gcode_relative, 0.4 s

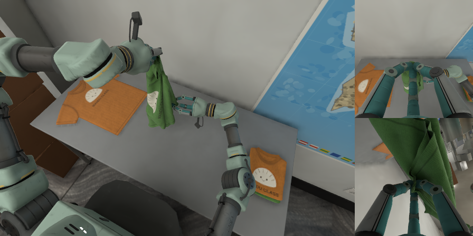R 617 81 217, -11 98 -17, -52 9 85, 2, tips 0 -8 147, 7 5 148, -8 5 147. L 551 128 521, 87 0 -50, 25 -86 44, 0, tips 0 7 148, 7 -6 148, -6 -6 148. Base. Camera 160 -128 888, 49 21 -85, 43 -90 3

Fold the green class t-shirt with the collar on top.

T1 G91 G1 X10.2 Y-19.3 Z10.5 A-3.6 B-3.7 C-2.4 S29.9
T2 G91 G1 X14.3 Y0.2 Z0.1 A0.2 B-0.3 C0.0 S35.2
